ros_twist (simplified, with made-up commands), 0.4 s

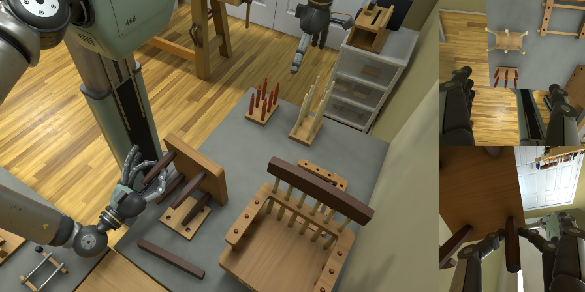R 323 -248 167, 9 99 14, -99 7 12, 17, tips 0 -19 143, 23 82 144, 0 16 146, -23 78 145. L 513 225 317, 0 0 -100, 0 -100 0, 126, tips 0 76 145, 23 -74 147, 0 -74 147, -23 -74 147. Base. Camera 694 -523 823, -33 52 -79, 84 54 0

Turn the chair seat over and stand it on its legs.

right_twist: {linear: {x: -0.001, y: 0.001, z: -0.001}, angular: {x: 0.00, y: 0.00, z: 0.00}}
right_gripper: {position: 0.029}
right_thumb: {thumb_x: 0.000, thumb_y: -0.126, thumb_z: 0.062}
right_index: {index_x: 0.000, index_y: -0.013, index_z: 0.003}
right_middle: {middle_x: 0.000, middle_y: 0.136, middle_z: 0.084}
right_ring: {ring_x: 0.000, ring_y: -0.007, ring_z: 0.003}
left_twist: {linear: {x: 0.000, y: 0.000, z: 0.000}, angular: {x: 0.00, y: 0.00, z: 0.00}}
left_gripper: {position: 0.126}
left_thumb: {thumb_x: 0.000, thumb_y: 0.000, thumb_z: 0.000}
left_index: {index_x: 0.000, index_y: 0.000, index_z: 0.000}
left_middle: {middle_x: 0.000, middle_y: 0.000, middle_z: 0.000}
left_ring: {ring_x: 0.000, ring_y: 0.000, ring_z: 0.000}
cmd_vel: {linear: {x: 0.000, y: 0.000}, angular: {z: 0.000}}
